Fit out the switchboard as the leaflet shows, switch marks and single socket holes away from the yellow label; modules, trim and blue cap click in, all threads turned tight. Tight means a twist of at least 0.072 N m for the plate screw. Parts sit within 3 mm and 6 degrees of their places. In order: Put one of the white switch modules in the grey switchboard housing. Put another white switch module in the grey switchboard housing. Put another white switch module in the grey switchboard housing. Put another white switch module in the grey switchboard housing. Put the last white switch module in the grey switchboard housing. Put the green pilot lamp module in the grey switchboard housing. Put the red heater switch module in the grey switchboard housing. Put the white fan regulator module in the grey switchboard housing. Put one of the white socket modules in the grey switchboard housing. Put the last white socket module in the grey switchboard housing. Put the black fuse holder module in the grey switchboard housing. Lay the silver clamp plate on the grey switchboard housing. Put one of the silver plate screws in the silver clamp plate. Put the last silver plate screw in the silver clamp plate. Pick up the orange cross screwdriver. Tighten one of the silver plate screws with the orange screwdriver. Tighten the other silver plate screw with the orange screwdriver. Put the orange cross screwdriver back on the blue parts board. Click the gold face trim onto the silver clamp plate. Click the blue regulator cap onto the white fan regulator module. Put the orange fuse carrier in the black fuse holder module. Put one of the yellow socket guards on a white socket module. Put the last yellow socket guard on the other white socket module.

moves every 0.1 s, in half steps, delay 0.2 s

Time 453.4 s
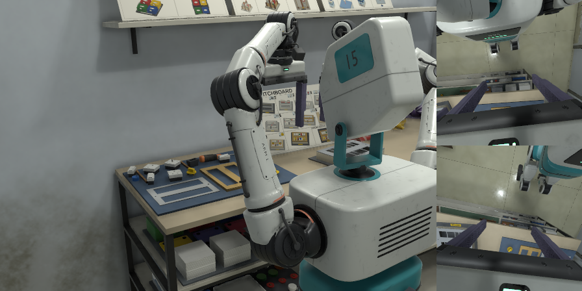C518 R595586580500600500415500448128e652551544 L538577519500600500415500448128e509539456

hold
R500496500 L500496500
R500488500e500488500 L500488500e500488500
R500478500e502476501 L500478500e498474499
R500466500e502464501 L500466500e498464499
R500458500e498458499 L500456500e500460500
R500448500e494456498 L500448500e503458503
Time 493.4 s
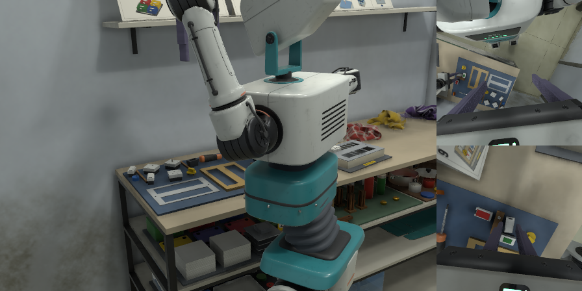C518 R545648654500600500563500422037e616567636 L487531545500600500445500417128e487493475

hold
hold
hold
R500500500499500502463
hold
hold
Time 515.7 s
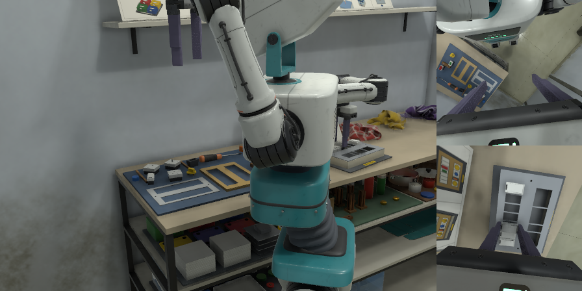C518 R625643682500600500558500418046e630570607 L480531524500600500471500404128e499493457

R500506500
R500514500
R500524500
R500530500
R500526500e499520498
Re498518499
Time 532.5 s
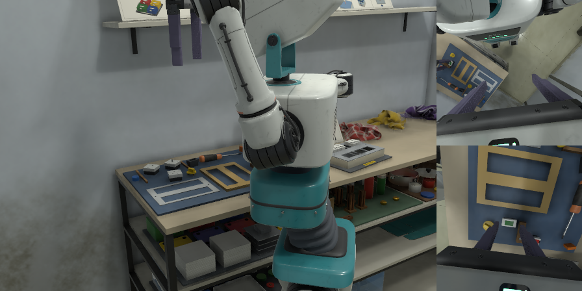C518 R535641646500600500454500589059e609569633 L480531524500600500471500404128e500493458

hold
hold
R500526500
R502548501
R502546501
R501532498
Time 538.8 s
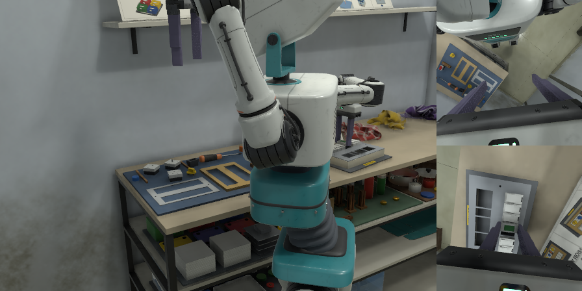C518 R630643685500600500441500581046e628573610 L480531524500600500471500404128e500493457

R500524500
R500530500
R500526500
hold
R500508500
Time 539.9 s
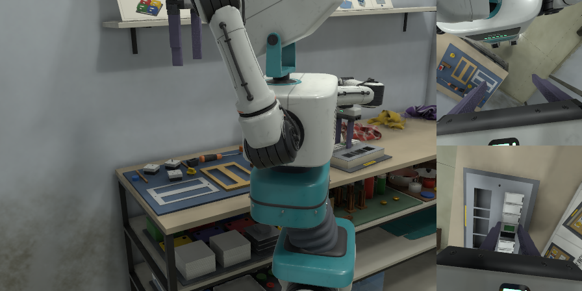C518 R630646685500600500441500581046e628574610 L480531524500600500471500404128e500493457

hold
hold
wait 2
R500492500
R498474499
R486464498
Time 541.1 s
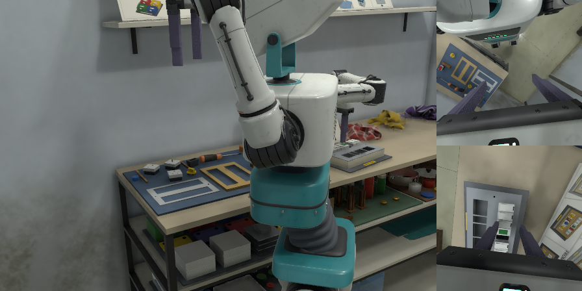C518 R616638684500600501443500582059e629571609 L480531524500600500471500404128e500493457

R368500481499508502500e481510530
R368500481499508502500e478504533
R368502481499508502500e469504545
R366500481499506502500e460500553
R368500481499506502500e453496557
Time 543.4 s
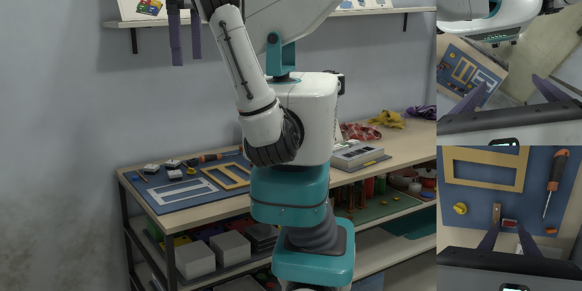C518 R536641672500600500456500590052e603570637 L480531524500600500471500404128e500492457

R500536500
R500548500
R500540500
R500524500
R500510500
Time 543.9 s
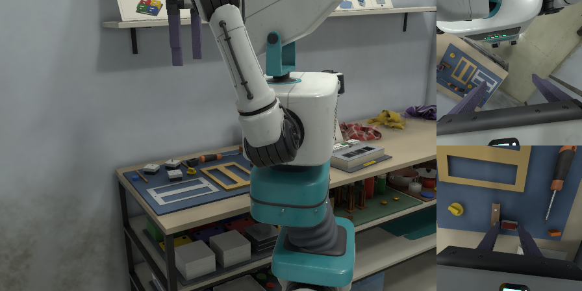C518 R536649672500600500456500590052e602569638 L480531524500600500471500404128e500492457

R500502500
hold
hold
R500500500500502500460
R500500500500502500460
R500500500500500500460
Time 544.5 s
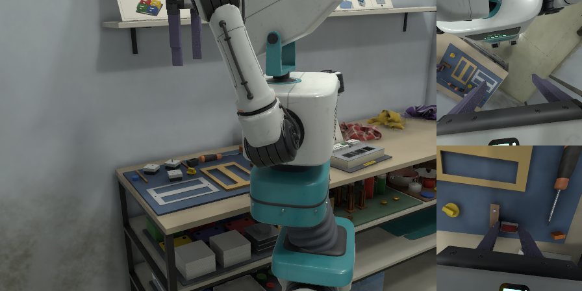C518 R537651672500600500456500590052e602569638 L480531524500600500471500404128e500492457

hold
hold
R500500500500500500490
R500490500500500500490
R500472500500500500490
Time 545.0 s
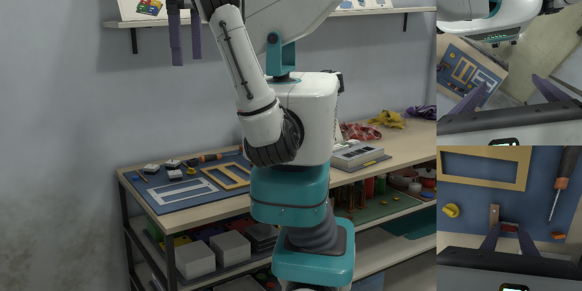C518 R537651672500600500457500590046e602569638 L480531524500600500471500404128e500492457

R504450501e507506496
R510428501e513510491
R532430505500498500500
R559452511500496500500
R591480515499496498500
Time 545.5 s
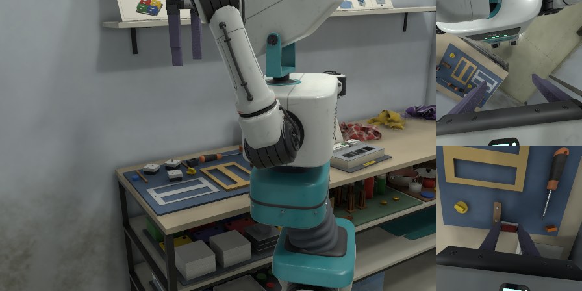C518 R540636673499600501456499590046e605571635 L480531524500600500470500404128e500493457

R617494521499494498500e558512450
R629500522500494500500
R631500522500494500500
R633500523501492498500e543498450
R633500523501492498500e536502454
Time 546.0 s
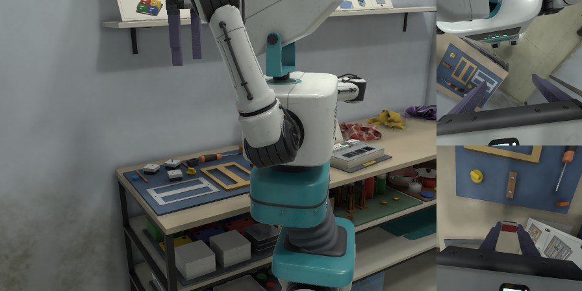C518 R570634678499600500451500587046e620572622 L480531524500600500471500404128e500493457

R633500523501494498500e527502462
R633500523501494498500e521494469
R633500523501494498500e515492477
R632500525501494498500e507492490
R625502523501492498500e500494500 Le498498499
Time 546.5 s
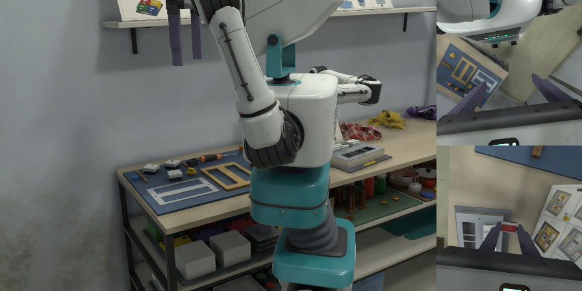C518 R603634684499600500446500584046e627572613 L480531524500600500471500404128e500493458

R614504522e495494505
R589510517501496496500e492494514
R557518512501496496500e492502512
R529518508
R509510505
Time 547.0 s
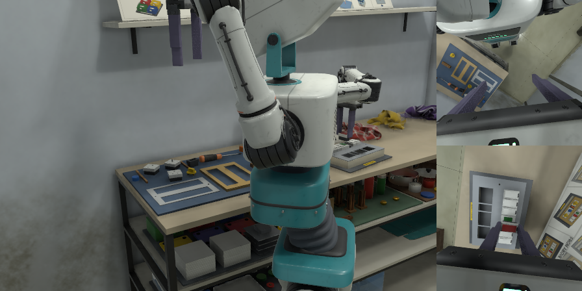C518 R633635688499600499442500582046e626571614 L480531524500600500471500404128e499493457

hold
hold
R500500500
hold
hold
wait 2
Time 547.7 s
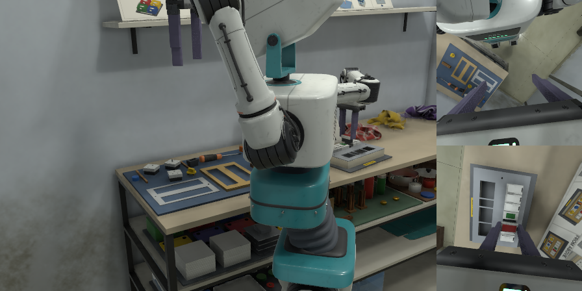C518 R635637689500600500442500581046e626571615 L480531524500600500471500404128e500493458

R500510500
R500520500500498500500
R500522500
R499516502
R500512500
R500508500
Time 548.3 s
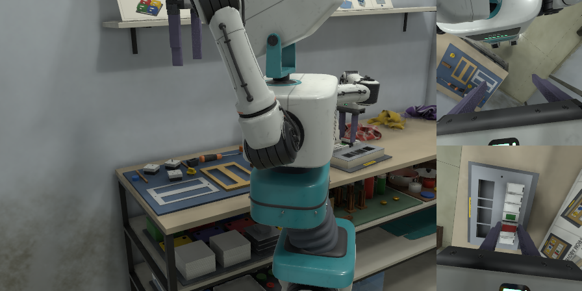C518 R635641689500600500441500581046e626573615 L480531524500600500471500404128e500493458

R500506500
R500506500
hold
hold
hold
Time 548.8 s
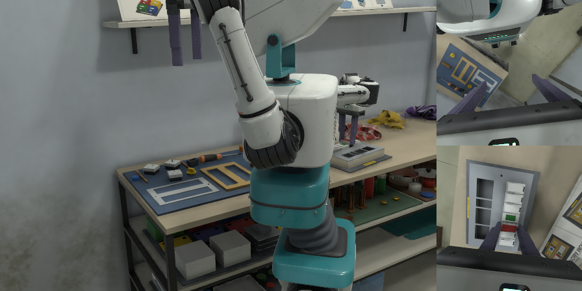C518 R635643689500600500441500581046e626574615 L480531524500600500471500404128e500493458

R500506500
R500514500
R500524500
R500530500
R500524500
hold
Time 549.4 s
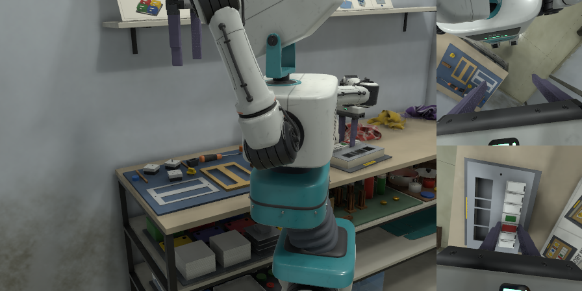C518 R635646689500600500441500581046e625575615 L480531523500600500471500404128e499493458

R500508500
R500500500
R500498500
hold
hold
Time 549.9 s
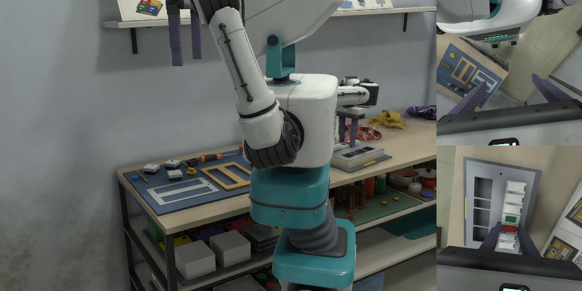C518 R635646689500600500441500581046e625575615 L480531524500600500471500404128e500494458

R500498500500500500513
hold
hold
hold
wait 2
R498492499
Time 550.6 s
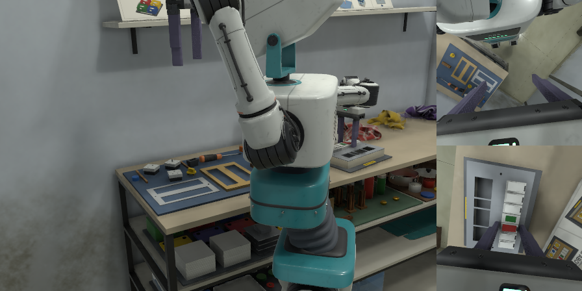C518 R635646689500600500441500581059e625575615 L480531524500600500471500404128e500493458

R498476499
R487464496500502500500e504494493
R466464495500506500500e506492493
R438474491500510500500e508496488
R411488485500516500500
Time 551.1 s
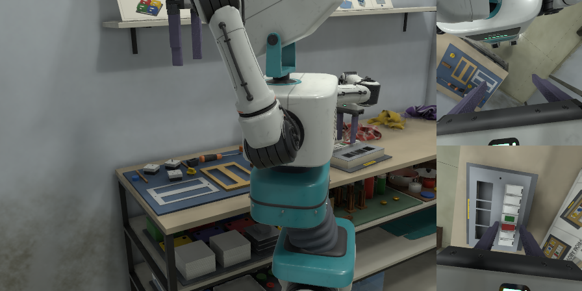C518 R631639689500600500442500582059e626573614 L480531524500600500471500404128e499493457

R388498483500520500500
R376502482498520501500e497506503
R372500481498520501500e489508516
R371500480499522502500e482510526
R371500480499522502500e476508533
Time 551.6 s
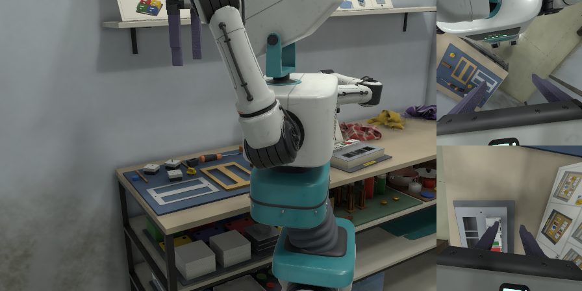C518 R602638684501600500457500590059e626574613 L480531524500600500471500404128e499493458

R371502480499520502500e470508539
R371502480499520502500e465504544
R371500480499522502500e457500550
R372500481499522502500e449494554
R372500483499522502500e443492555
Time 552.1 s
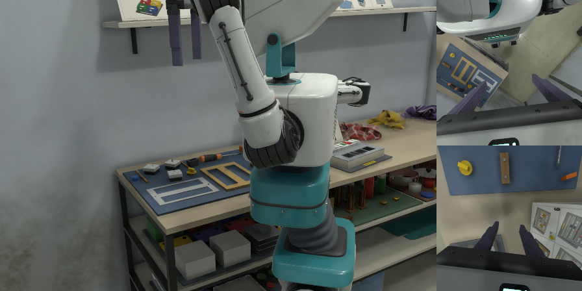C518 R566638679501600500477500597059e618575624 L480531524500600500471500404128e499493457

R372500481499522502500e432488558
R372498481499522502500e426482556
R372500481499520502500e419482552
R372500481499520502500
R372498481499522502500
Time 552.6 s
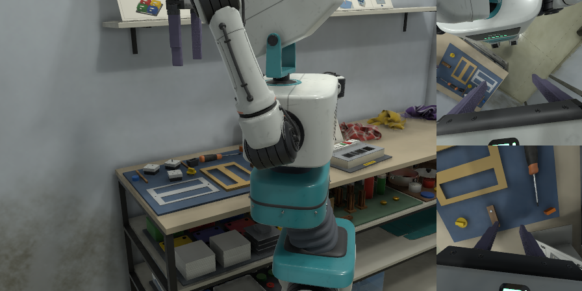C518 R531638674501600500497500600059e598571640 L480531524500600500471500404128e500493458

R374500481500522500500
R372500481501522502500
R372500481501520502500
R372500481501520502500e381480508
R372500481502522501500e376478498
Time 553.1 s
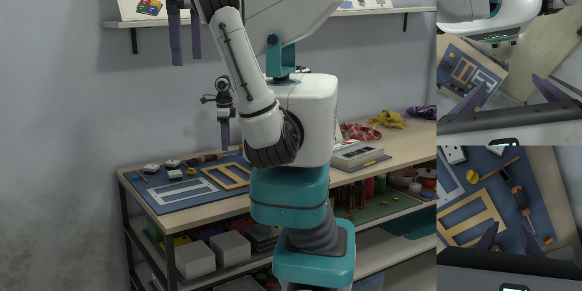C518 R496638668500600500517500599059e568565649 L480531524500600500471500404128e500493457

R372498483501522502500
R374500483499520502500
R378500482499520502500
R386500482501518502500
R412508488502514501500
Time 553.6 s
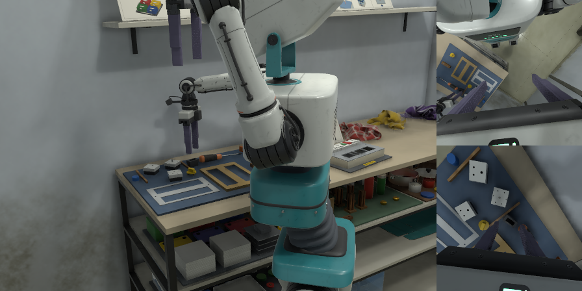C518 R462638663501600499537501593059e533562644 L480531524500600500471500404128e500493457

R441518494502510501500
R469516500
R489508501
R499502502501500502500
hold
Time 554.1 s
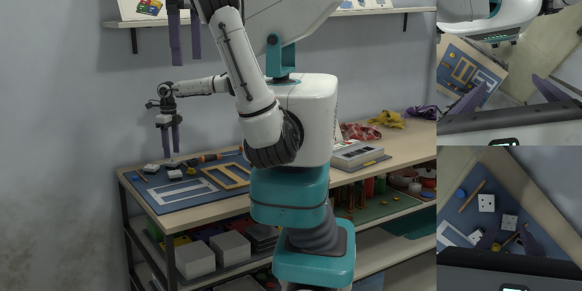C518 R447641661501600500544500590059e517565636 L480531524500600500471500404128e499493457

hold
hold
R499524502
R499548502
R500548500
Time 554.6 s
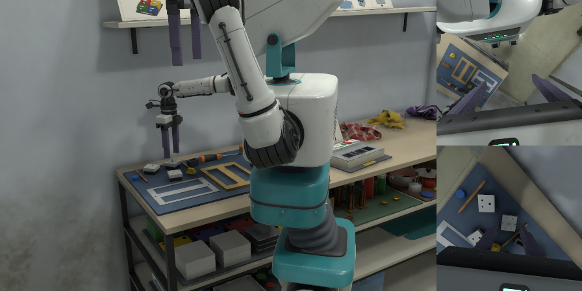C518 R447641661500600500544500590059e518565636 L480531524500600500471500404128e499493457

R500532500
R500516500
hold
hold
hold
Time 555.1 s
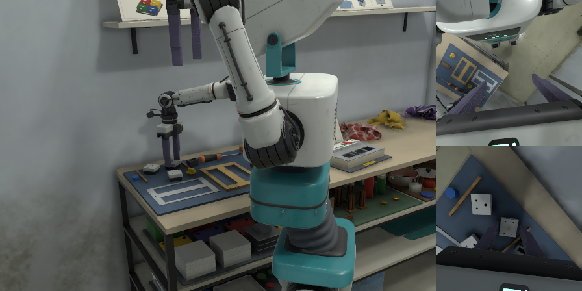C518 R447651661500600500544500590059e517570635 L480531524500600500471500404128e499493457

R500500500500500500460
R500500500500500500460
R500500500500500500460
R500500500500500500460
R500500500500500500490
R500500500500500500490
R500490500500500500490
R500474500
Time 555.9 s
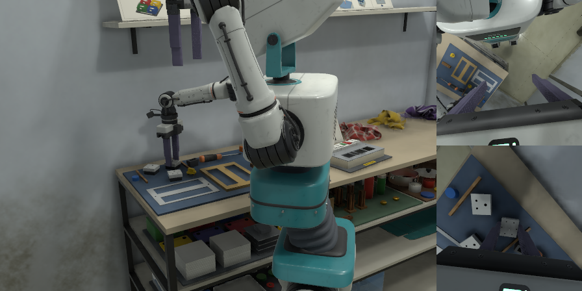C518 R447651661500600500544500590046e517570635 L480531524500600500471500404128e499493457

R502450501500498500500
R508426502
R527424506500492500500
R553444511498484499500
R584468520499476498500
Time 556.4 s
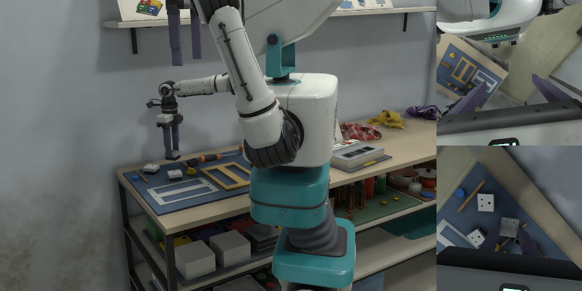C518 R450636662499600501541500591046e522563639 L480531524500600500471500404128e499493457

R609488525499468498500e608490543
R623498527498462499500e620494538
R627500528498462499500
R627500528499462498500
R627502528499462498500
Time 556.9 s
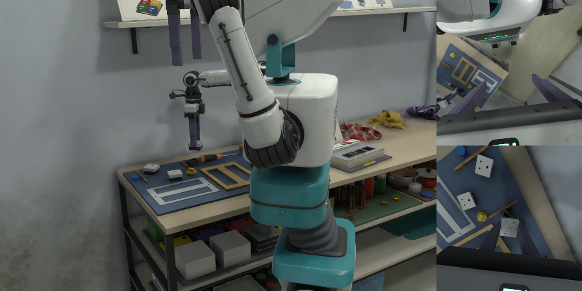C518 R479632668499600501512500599046e552561649 L480531524500600500471500404128e499493457

R627502530498462499500
R627500530500462500500
R627500530501462498500
R627500530499462498500
R627500530499462498500
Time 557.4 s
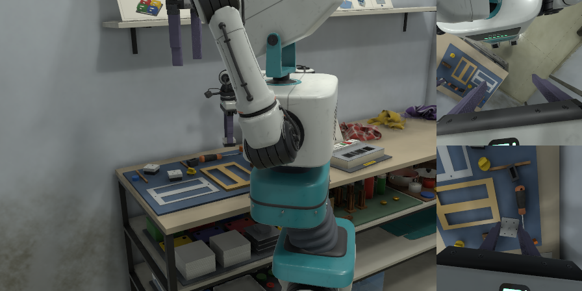C518 R513632676499600501476499597046e583567646 L480531524500600500471500404128e499493457

R627500530501462498500e582528461
R627500528501460498500e574528459
R627502528501460498500e563520460
R627500530501462498500e558516458
R627500530501462498500e551512458
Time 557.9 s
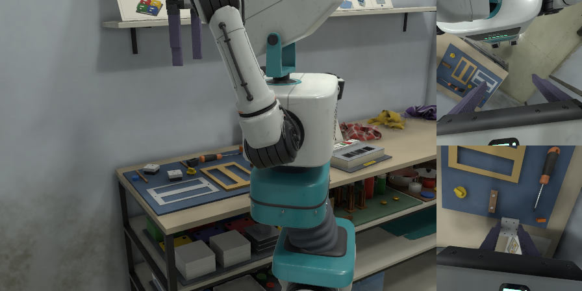C518 R548632684499600500442499582046e605574635 L480531524500600500471500404128e499493457

R621502528501464498500e541508464
R609502525501466498500e530500473
R588506521501472498500e523500477
R558516514501482498500e512504489
R531518509501490498500
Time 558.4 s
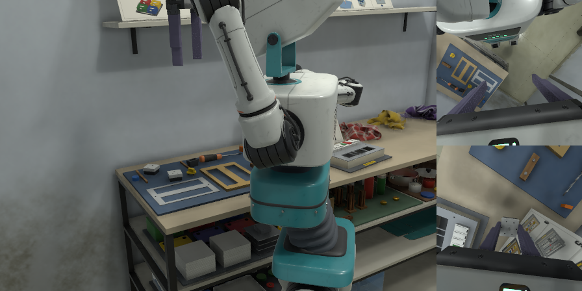C518 R579633691499600500420499560046e616576626 L480531524500600500471500404128e499493457

hold
R502502501
hold
hold
B500500496
B500500484
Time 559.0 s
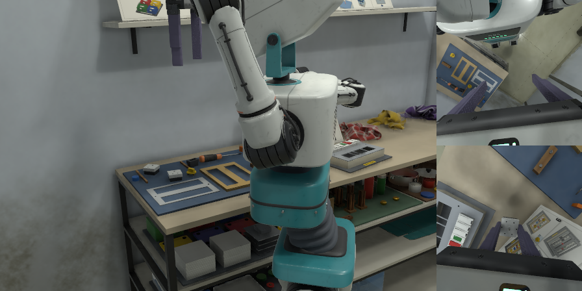C518 R583635692500600500417500556046e617576625 L480531524500600500471500404128e499493457

B500500467
R504500499 B500500451
L501500502 B500500440
R502500499 B500500435
B500500435
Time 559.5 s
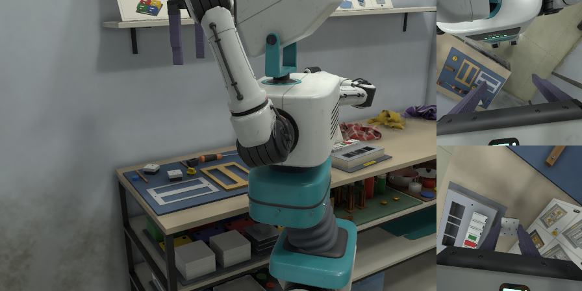C518 R604635687500600500424500565046e632576615 L482531532500600500460500408128e493493466

B500500440
B500500450
B500500465
R498498501 B500500482
hold
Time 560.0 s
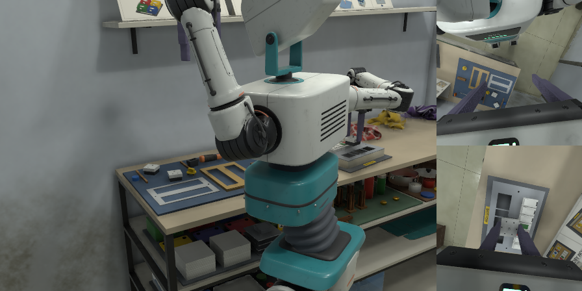C518 R642635672500600500440500580046e652577597 L489531548500600500441500419128e485493480

R498500501 L499500498
hold
R500500500
hold
hold
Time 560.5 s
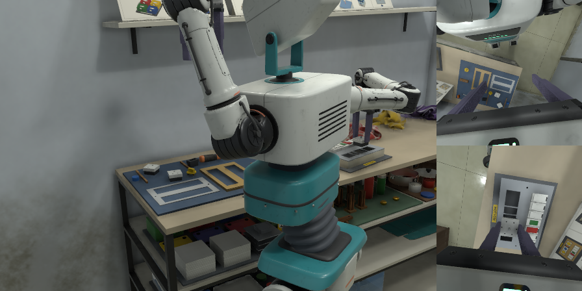C518 R644635671500600500441500581046e653576597 L490531549500600500439500420128e485493480

hold
R501508498
R501516498
R501520498
R500522500
R500520500
